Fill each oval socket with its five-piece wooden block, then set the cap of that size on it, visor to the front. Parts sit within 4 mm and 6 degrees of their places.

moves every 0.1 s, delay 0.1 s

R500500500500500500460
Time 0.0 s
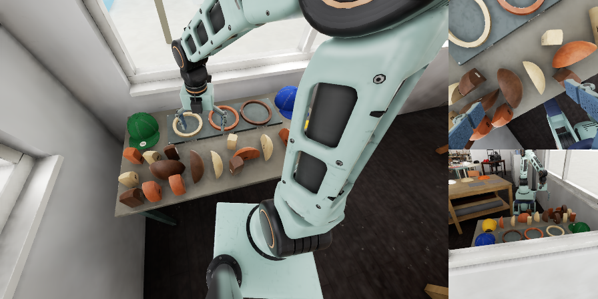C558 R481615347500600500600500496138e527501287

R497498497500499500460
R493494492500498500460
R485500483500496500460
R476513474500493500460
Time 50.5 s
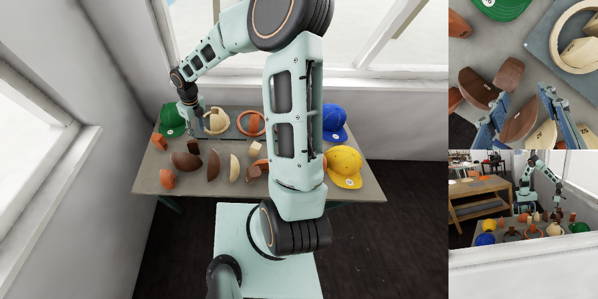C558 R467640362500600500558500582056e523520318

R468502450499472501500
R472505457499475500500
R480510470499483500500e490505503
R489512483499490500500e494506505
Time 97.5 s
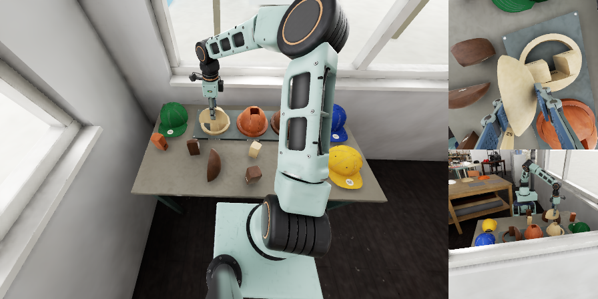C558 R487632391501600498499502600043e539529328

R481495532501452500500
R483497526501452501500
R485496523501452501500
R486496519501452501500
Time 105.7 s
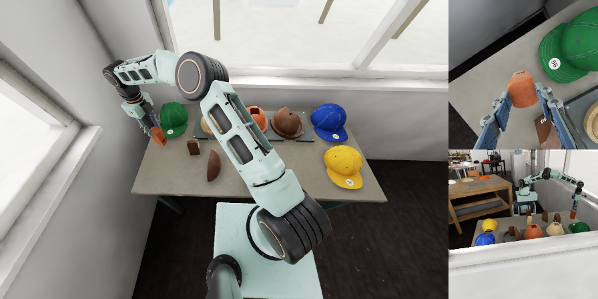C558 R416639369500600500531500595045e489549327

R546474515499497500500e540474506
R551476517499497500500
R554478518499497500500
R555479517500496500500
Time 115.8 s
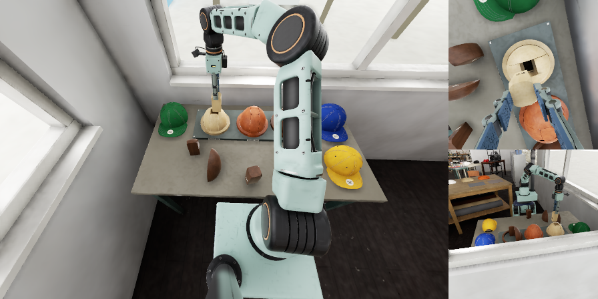C558 R490617407500600498506502600041e537535333

R492512509502498500500
R498506503
hold
hold
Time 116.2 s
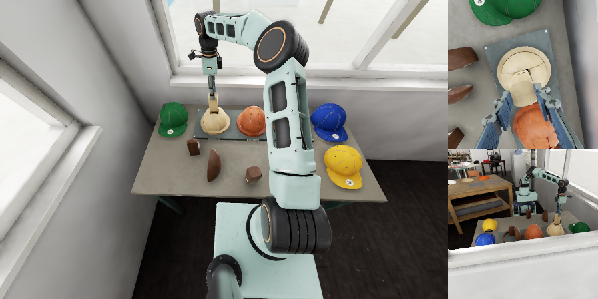C558 R487622411501600499503501600041e532541337

hold
R501504501500500501500
R502510501
R502513501
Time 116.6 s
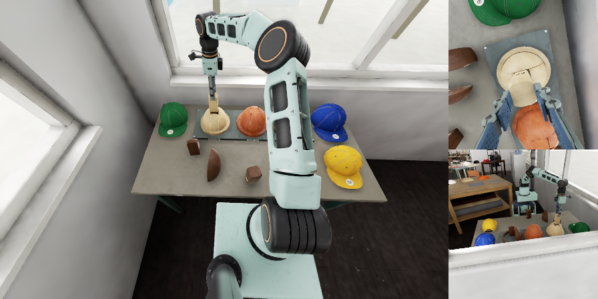C558 R487623411500600499503501600041e532541337

R501516500
R500524500e504510506
R500532500
R500534500
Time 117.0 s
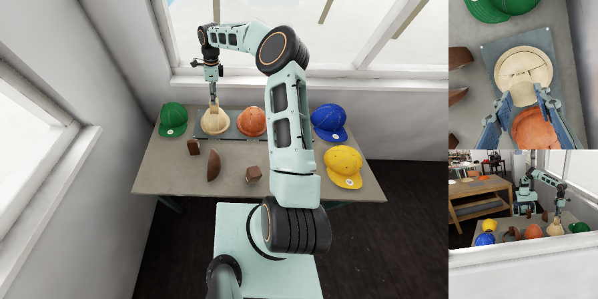C558 R488632411500600499503501600041e533544339

R500530500
R499523499
R500517500
R500511500
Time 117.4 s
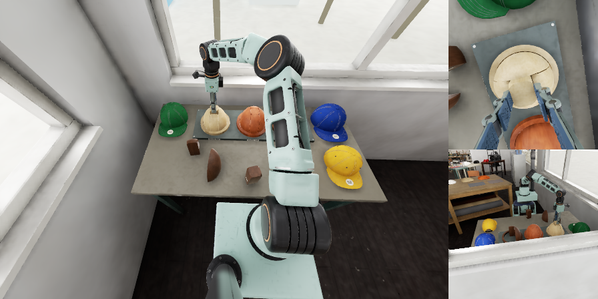C558 R487644411500600499503501600041e534549341

R500510500
hold
R500502500
hold
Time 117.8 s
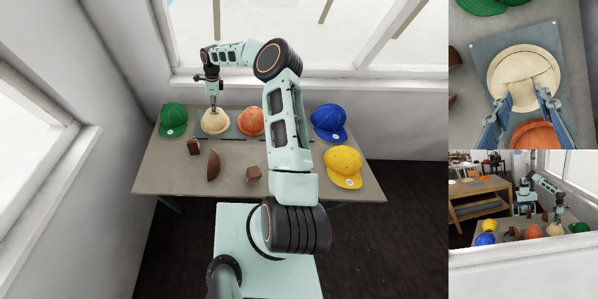C558 R488647411500600500503500600041e534551342

hold
R500501500500500500539
hold
hold
hold
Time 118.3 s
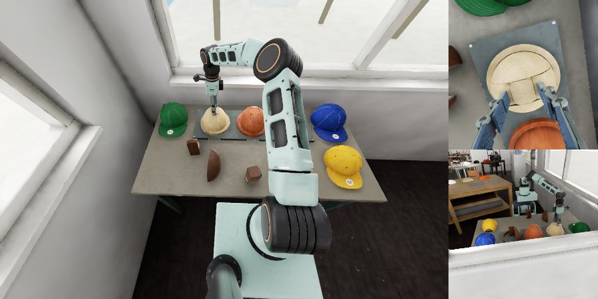C558 R488647411500600500503500600061e534551342

hold
hold
R498494499
R496484497
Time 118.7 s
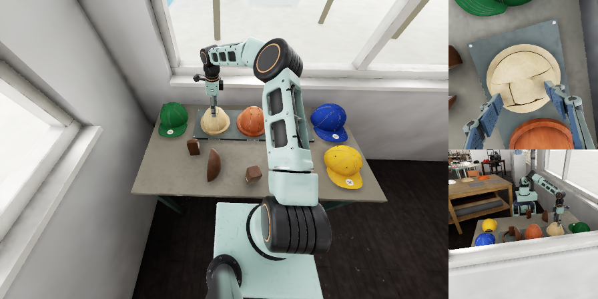C558 R488647411500600499503501600080e534551342

R489480492
R480485485499499500500
R467492478499498500500
R457498471500497500500
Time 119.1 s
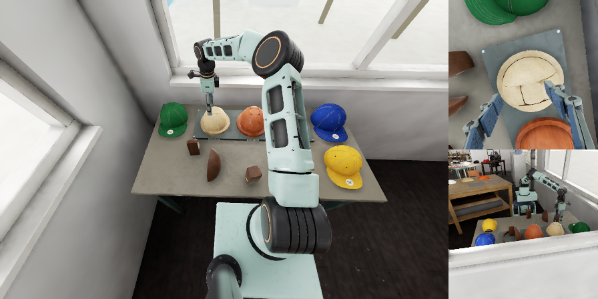C558 R481640406500600499502501600080e532546340

R450501465500497500500
R448503463500497500500e477495494
R448503463500497500500e476499495
R448503463500497500500e473500494
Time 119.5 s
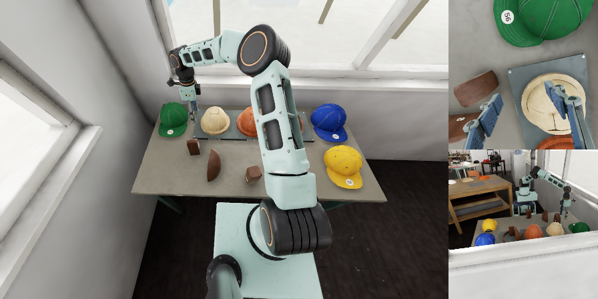C558 R460641392500600500497500600080e523543337

R448503463500497501500e470501493
R448503463499496501500
R449503463499496500500
R449503464500497500500
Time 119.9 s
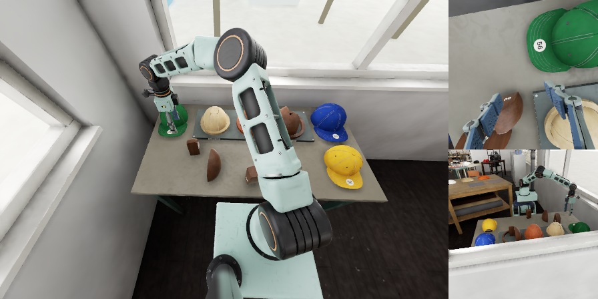C558 R437642376500600499492501600080e510543334

R449502465500497500500
R449502464500497501500
R456503469500497501500
R469502477
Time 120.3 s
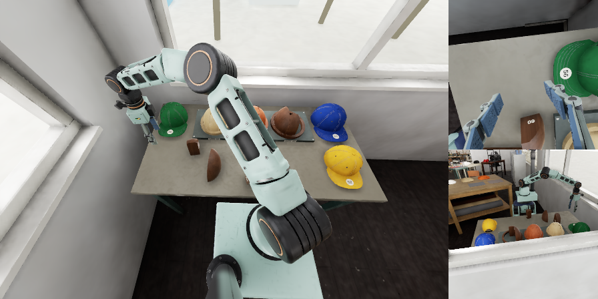C558 R415643360500600499488501599080e494547328

R482501487
R493500495
hold
R500500501
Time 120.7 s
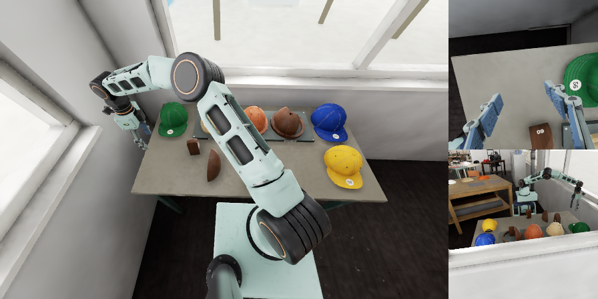C558 R409643356500600499487501599080e487549325

hold
hold
B500499500
B501495500
B502490500
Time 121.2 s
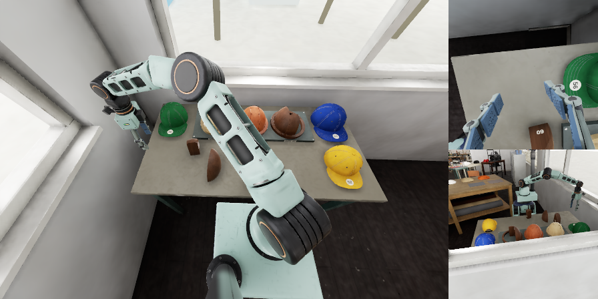C558 R409643356500600499487501599080e487549326

B503484500
B504479500
B505474501
B506471501
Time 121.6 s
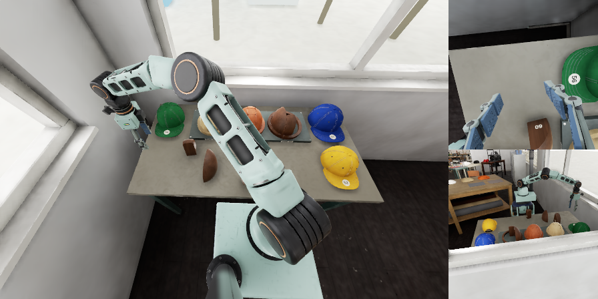C558 R409643356500600499487501599080e487549326

B507468501
B507466500
B507464500
B507463501
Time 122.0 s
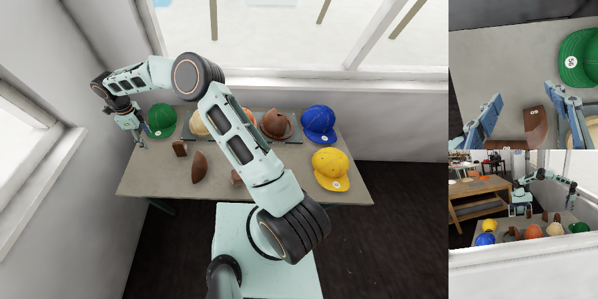C558 R409643356500600499487501599080e487549325

B507464501
B507465500
B506467500
B506470501
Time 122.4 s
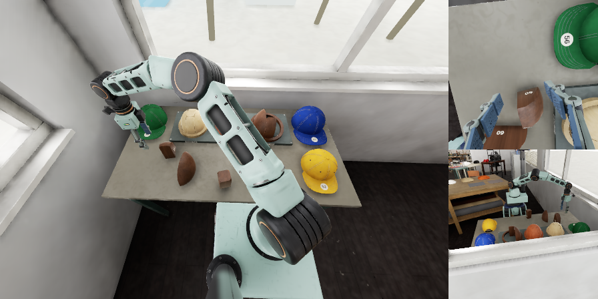C558 R408643356500600499487501599080e487549326

B505473501
B505477500
B504482500
B503487500
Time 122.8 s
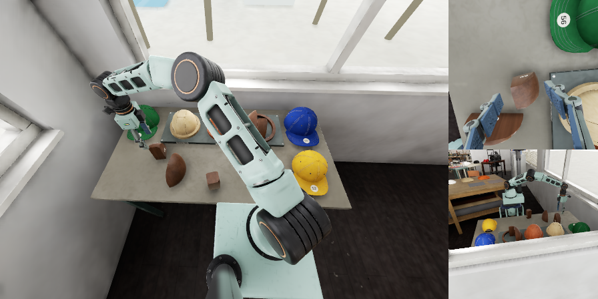C558 R408643356500600499487501599080e487549326

B501492500
hold
hold
hold
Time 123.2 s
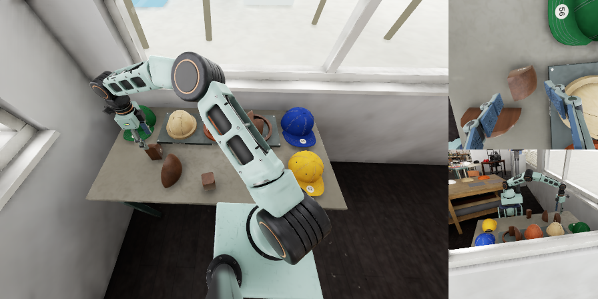C558 R408643356499600499487501599080e487549326

hold
hold
R500514501
R500530502501499499500
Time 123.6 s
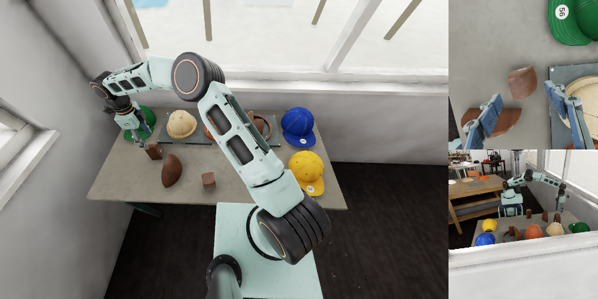C558 R408643356500600499487501599080e487549326

R500543502
R500545501
R501536500
R500523500
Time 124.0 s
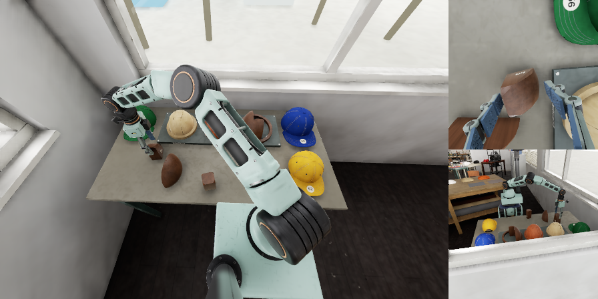C558 R409659357501600500486500599080e484557327

R499510500
R500503500
hold
hold
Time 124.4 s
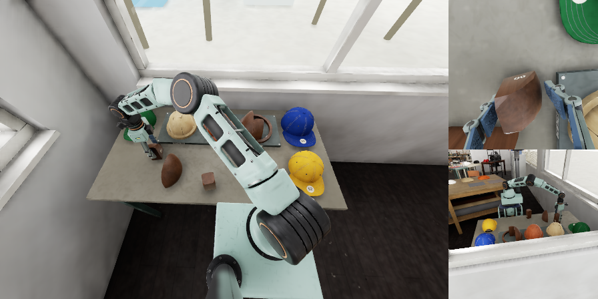C558 R408666356501600500486500599080e483560328

R500499501500500500470
hold
R500500500
hold
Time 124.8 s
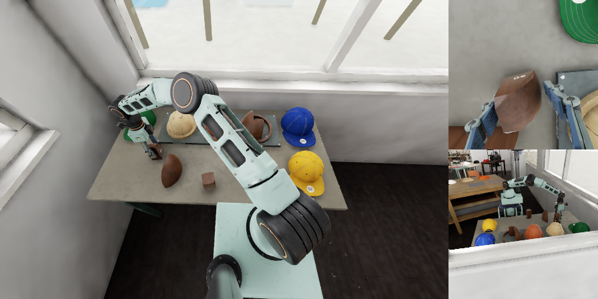C558 R408665357501600500486500599073e483560328

hold
hold
R500499500
R500493500
